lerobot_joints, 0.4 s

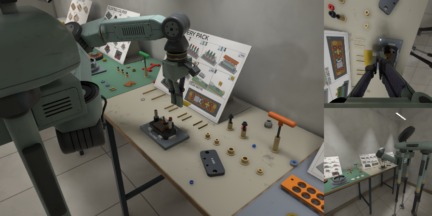R joints -73 110 66 126 60 96 25, 566 19 134, 1 0 -100, -99 -11 -1, 3. Torso joints 586. Base. Camera 87 -585 572, 48 71 -52, 81 -59 -5
{"j1.pos": -72.9, "j2.pos": 110.0, "j3.pos": 65.8, "j4.pos": 126.0, "j5.pos": 60.0, "j6.pos": 96.1, "j7.pos": 24.6, "grip.pos": 3, "t1.pos": 586.2, "forward.pos": 0.0, "left.pos": 0.0, "turn_left.pos": 0.0}

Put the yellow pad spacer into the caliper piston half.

{"j1.pos": -83.9, "j2.pos": 104.9, "j3.pos": 57.6, "j4.pos": 137.7, "j5.pos": 55.9, "j6.pos": 99.2, "j7.pos": 28.7, "grip.pos": 0, "t1.pos": 586.2, "forward.pos": 0.0, "left.pos": 0.2, "turn_left.pos": 0.0}
